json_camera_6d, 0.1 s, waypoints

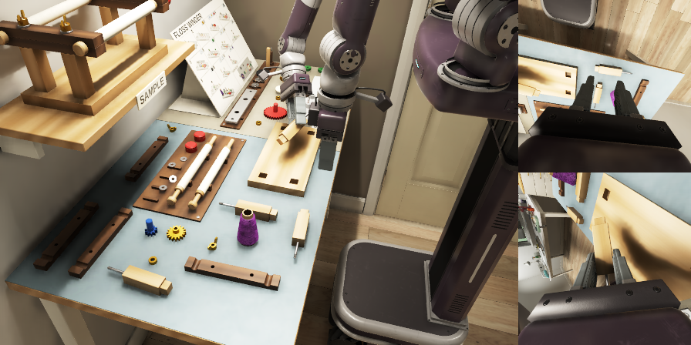R 104 -137 1120, 6 99 -15, -36 16 92, 31. L 139 -31 839, -1 78 62, -25 60 -76, 38. Base. Camera 700, 1 -78 -63
{"right": {"position": [0.104, -0.137, 1.120], "rotation": [-0.933, -0.002, -0.360, -0.356, 0.160, 0.921], "gripper": 0.031}, "left": {"position": [0.139, -0.031, 0.839], "rotation": [0.969, 0.163, -0.187, -0.248, 0.603, -0.758], "gripper": 0.038}, "base": [0.000, 0.000, 0.000]}

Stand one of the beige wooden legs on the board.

{"right": {"position": [0.118, -0.162, 1.140], "rotation": [-0.979, 0.021, 0.203, 0.203, 0.170, 0.964], "gripper": 0.000}, "left": {"position": [0.140, -0.032, 0.840], "rotation": [0.968, 0.167, -0.187, -0.250, 0.600, -0.760], "gripper": 0.038}, "base": [0.000, 0.000, 0.000]}
